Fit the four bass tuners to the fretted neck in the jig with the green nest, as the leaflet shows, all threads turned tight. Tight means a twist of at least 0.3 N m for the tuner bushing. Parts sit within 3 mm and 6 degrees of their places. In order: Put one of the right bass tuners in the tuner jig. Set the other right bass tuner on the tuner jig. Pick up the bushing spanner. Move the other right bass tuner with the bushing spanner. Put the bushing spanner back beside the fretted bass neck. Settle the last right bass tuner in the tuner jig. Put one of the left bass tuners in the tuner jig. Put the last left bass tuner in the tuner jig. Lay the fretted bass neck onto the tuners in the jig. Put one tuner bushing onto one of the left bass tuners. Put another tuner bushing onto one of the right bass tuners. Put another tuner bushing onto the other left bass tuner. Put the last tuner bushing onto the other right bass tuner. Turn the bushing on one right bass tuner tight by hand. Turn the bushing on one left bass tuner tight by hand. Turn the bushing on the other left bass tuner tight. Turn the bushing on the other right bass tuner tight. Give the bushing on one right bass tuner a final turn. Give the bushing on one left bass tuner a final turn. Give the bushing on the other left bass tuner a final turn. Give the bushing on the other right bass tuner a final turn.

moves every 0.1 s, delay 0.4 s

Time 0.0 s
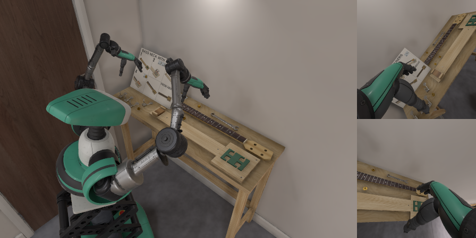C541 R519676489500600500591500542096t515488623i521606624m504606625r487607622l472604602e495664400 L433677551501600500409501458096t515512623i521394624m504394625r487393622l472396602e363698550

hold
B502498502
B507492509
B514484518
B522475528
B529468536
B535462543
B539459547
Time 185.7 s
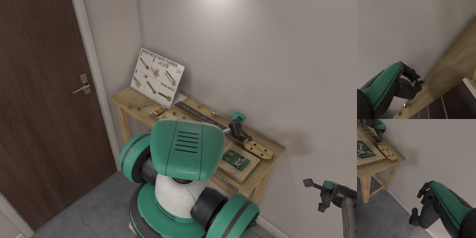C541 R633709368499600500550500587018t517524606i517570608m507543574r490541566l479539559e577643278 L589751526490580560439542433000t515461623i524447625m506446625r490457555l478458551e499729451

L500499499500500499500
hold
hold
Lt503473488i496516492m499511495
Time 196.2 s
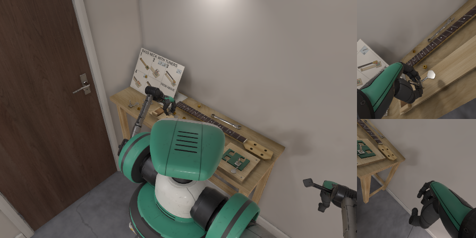C541 R633709368499600500550500587018t517524606i517570608m507543574r490541566l479539559e577643278 L494733526499600501420500440022t515471624i524434625m507434625r490457556l478458551e440733453

L552500452498529499500e526504504
L552500452499529499500e528502506
L552500452499529499500e523495510
L552500452499529500500e525494511
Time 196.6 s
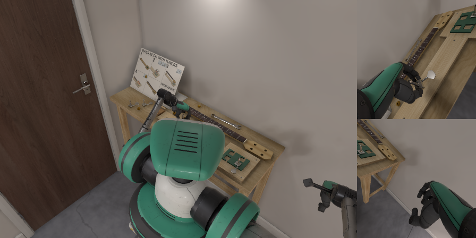C541 R633709368499600500550500587018t517524606i517570608m507543574r490541566l479539559e577643278 L512733509499600501404499471022t515471624i524434625m507434625r490457556l478458551e446735454

L551500452499529499500
L552500451499529499500
L552501452499528499500e539491507
L551503453499528499500e540489505
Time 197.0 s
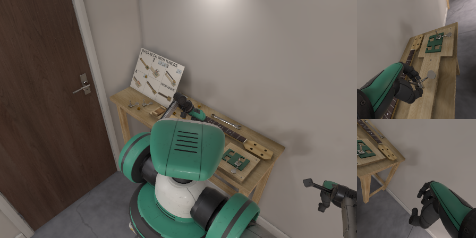C541 R633709368499600500550500587018t517524606i517570608m507543574r490541566l479539559e577643278 L533733490499600500401499511022t515471624i524434625m507434625r490457556l478458551e456733458

L544513459499524499500
L535523467499520499500
L520530481500511499500
L508530492500504499500
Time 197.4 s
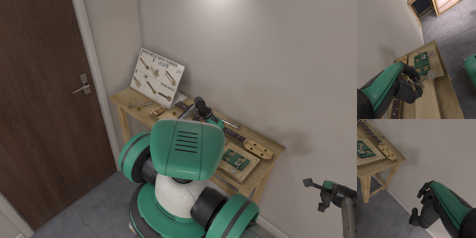C541 R633709368499600500550500587018t517524606i517570608m507543574r490541566l479539559e577643278 L556734469499600500415499552022t515471624i524434625m507434625r490457556l478458551e472730461

L500521499
R499499500 L499510500
L499503500
hold
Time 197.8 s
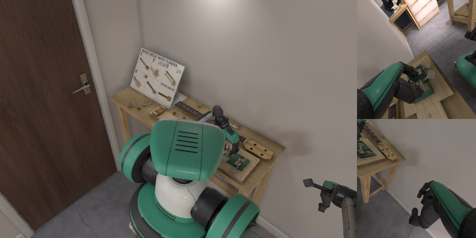C541 R633709368499600500549500587018t517524606i517570608m507543574r490541566l479539559e577643278 L566743460499600500426499567022t515471624i524434625m507434625r490457556l478458551e479732458

hold
hold
L500500501493502500500
L501500501487503500500
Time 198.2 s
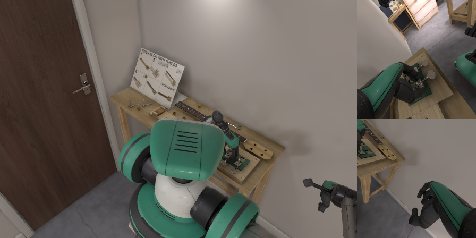C541 R633709368499600500550500587018t517524606i517570608m507543574r490541566l479539559e577643278 L566748460500600500426500567022t515471624i524434625m507434625r490457556l478458551e478733457

L501501502483503501500
L501501501484503501500
L500504501490502501500
L500505501
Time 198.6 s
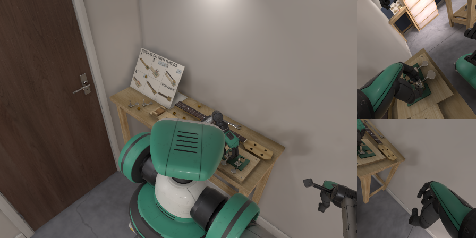C541 R633709368499600500550500587018t517524606i517570608m507543574r490541566l479539559e577643278 L566748460500599489428508569022t515471624i524434625m507434625r490457556l478458551e479733457

L499504505
L499501509501500500500
L499501506506500500500
L500501500511500500500
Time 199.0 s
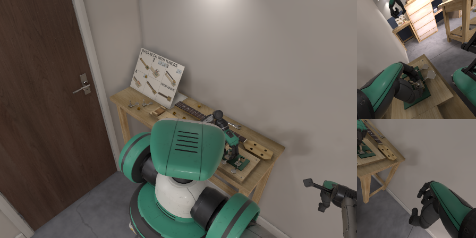C541 R633709368499600500550500587018t517524606i517570608m507543574r490541566l479539559e577643278 L566749460498597477429515569022t515471624i524434625m507434625r490457556l478458551e482733456

L500502497515500500500t501476491m499516493
L500503496515500500500
L500502497510499500500
L500502497
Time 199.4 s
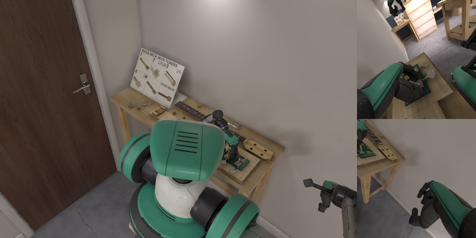C541 R633709368499600500550500587018t517524606i517570608m507543574r490541566l479539559e577643278 L566750461498599484429510570022t516470624i524433625m507434626r490457556l478458551e481733457

hold
Lt501474491m499514494
hold
hold
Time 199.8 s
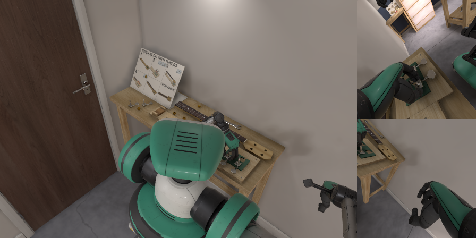C541 R633709368499600500549500587018t517524606i517570608m507543574r490541566l479539559e577643278 L566750461498600498429500570022t515471624i524434625m507434625r490457556l478458551e479733457

L500502500t501486497i499506499m499507498
Lt501500500i500499500m500501500
Lt500501500m500499500
Lt500501500i500498500m500498500
Lt500502500i500498500m500497500
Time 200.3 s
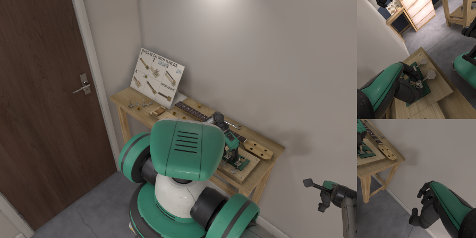C541 R633709368499600500549500587018t517524606i517570608m507543574r490541566l479539559e577643278 L566750460498600498429500570022t515472624i524434625m506435625r490457556l478458551e479733457

Lt500503500i500497500m500497500
Lt500508500i500494500m500492500r500501504l500501503
Lt499510500i500492500m500492501
Lt499510500i500492500m500492501r500502507l501502506
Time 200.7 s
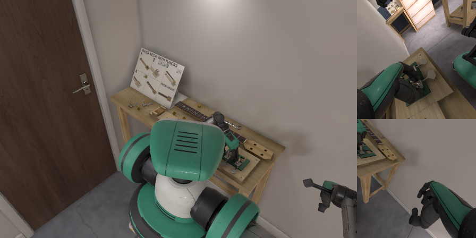C541 R633709368499600500550500587018t517524606i517570608m507543574r490541566l479539559e577643278 L566750460498600498429500570026t515473624i524432625m506433625r490457556l478458551e479733457

Lt499507500i500494500m500494501l500501504
L500491499t500501500i500496500r500500503l500500503
L500473499t500498501m500494502r500500502l500500502
L501456500t500497501i500502501m500499501r500500502
